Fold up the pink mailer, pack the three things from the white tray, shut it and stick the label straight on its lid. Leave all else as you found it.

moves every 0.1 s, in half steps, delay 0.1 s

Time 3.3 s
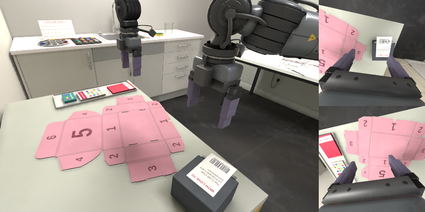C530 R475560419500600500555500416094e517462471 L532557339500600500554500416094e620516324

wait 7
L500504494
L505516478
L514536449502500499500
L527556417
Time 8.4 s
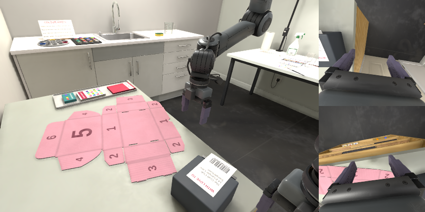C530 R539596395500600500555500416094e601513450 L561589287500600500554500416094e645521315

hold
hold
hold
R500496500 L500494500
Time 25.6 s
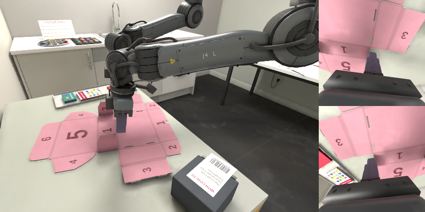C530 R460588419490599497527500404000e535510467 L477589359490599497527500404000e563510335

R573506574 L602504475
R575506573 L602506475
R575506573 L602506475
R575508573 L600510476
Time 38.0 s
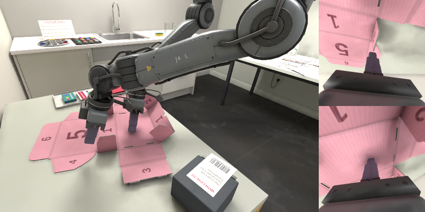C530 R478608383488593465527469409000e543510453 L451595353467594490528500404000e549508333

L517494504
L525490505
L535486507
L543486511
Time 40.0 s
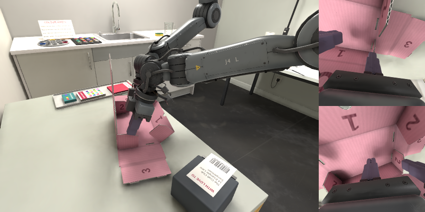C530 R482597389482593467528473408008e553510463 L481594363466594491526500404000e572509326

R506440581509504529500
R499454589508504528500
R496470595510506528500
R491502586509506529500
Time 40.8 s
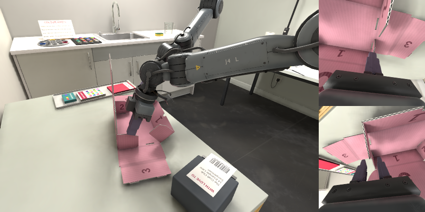C530 R481591422444581482527498404032e562502490 L481594363466594491527500404000e572509326

R481566493
R469536492
R464514491
R460518489
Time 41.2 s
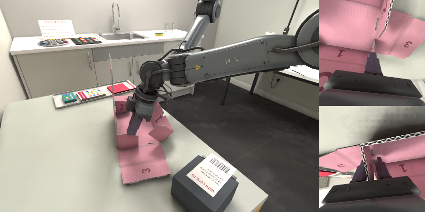C530 R476603420440579484527500404032e557506481 L481594363466594491527500404000e572509326

R465524490
R475526492
R485524494498500504468
R499520498
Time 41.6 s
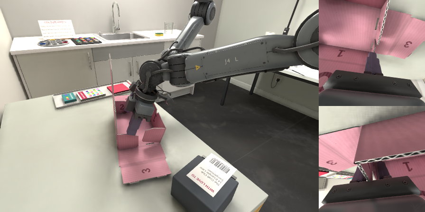C530 R466605417442580484527500404032e551508477 L481594363467594491527500404000e572509326

hold
R513514503
hold
hold
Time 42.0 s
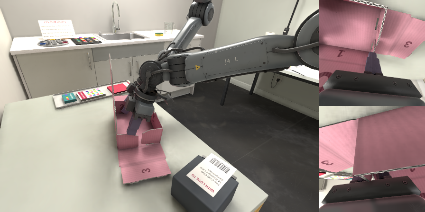C530 R465605417442580484526499404032e549509476 L481594363467594491527500404000e572509326

hold
L503514497
hold
R512516505
R514518507 L503508497
R514520507 L504480502506500498500e509498492
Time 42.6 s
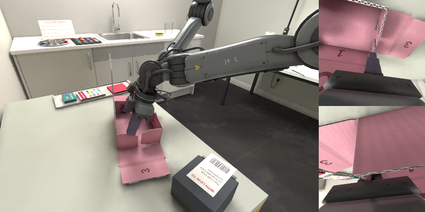C530 R465605417442580483527500404007e549509476 L481594363466594491527500404000e572509326

L507450499512500495500
L518456469513502494500
L532488436512502495500
L539514415512500495500
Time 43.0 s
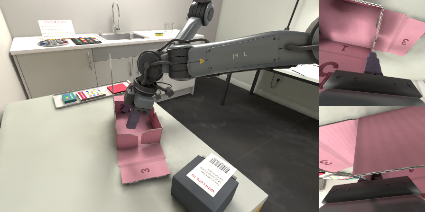C530 R465605417442580483527500404007e549509476 L482586361469595498526506404000e578508325

L539526413512500495500
L540532414515502496500
L540534414515502496500
L540536414512500495500
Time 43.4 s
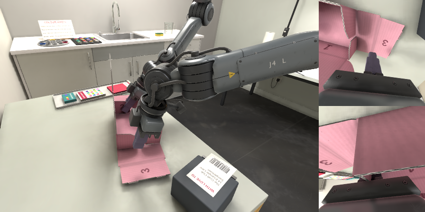C530 R465605417442580483527500404007e549509476 L490591342472596507526515404000e589507328

L537538422512500495500
L527546448513502494500
L515550474512502495500
L508534494507500496500
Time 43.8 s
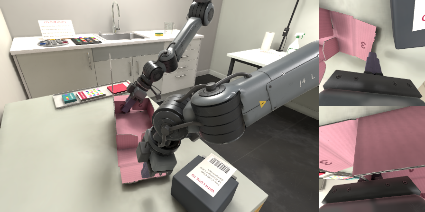C530 R465605417442580483527500404007e549509476 L497599326475595517526523406000e588507327

L507512499
L503502500500500500500
L504500499
L504504502
L498518504499502498500
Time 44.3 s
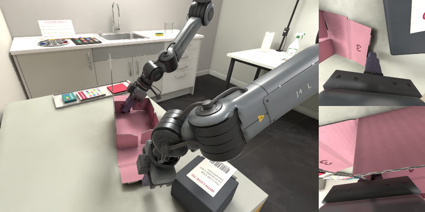C530 R465605417442580483527500404007e549509476 L497603325476595520526526407000e585507326

L492532506
L493524511500502500500
L499506514
L502488514
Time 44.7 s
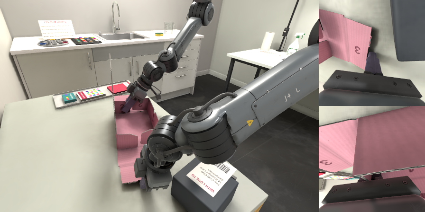C530 R465605417442580483527500404007e549509476 L495608326477595520525526407000e581508326

L503474516
L501468523
L499472533
L495486546
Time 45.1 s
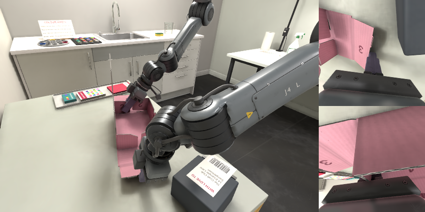C530 R465605417442580483527500404007e549509476 L494603329477595519525525406000e583508327

L491498560
L490488566502498506500
L495468544499496511520
L499460533499496514500
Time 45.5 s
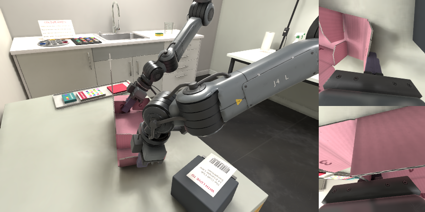C530 R465605417442580484526500404007e549509476 L492599338475595519525526407000e585508331

L499462530502498514540
L498468538504498515500
L497476539506496516540
L497486539506496516531
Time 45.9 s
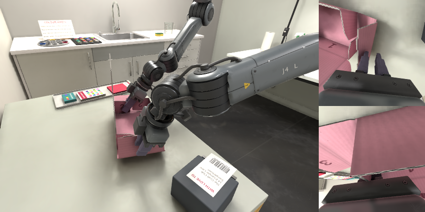C530 R465605417442580484527500404007e549509476 L490591345465592518525528407029e592507334

L495496544507496515518
L493502553509496516500
L492504562509496514485
L490502566506498508500
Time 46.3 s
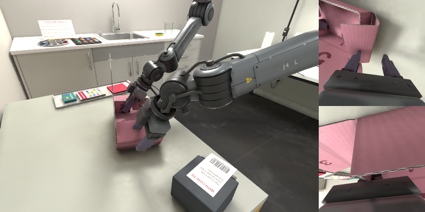C530 R465605417442580484527500404007e549509476 L488589354453586522524536410061e596506338

L491500560501500502492
L493508545494502500500
L496516527489500496493
L502522512485500494500
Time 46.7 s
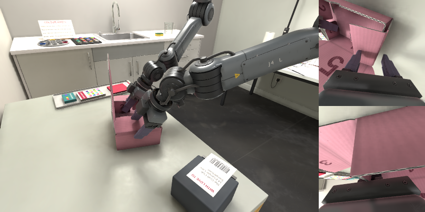C530 R465605417442580484527500404007e549509476 L485589366450584522523538410054e594506343

L504524507482500494500
L505526503482500494500
L506526500482500494495
L507528496479500494500
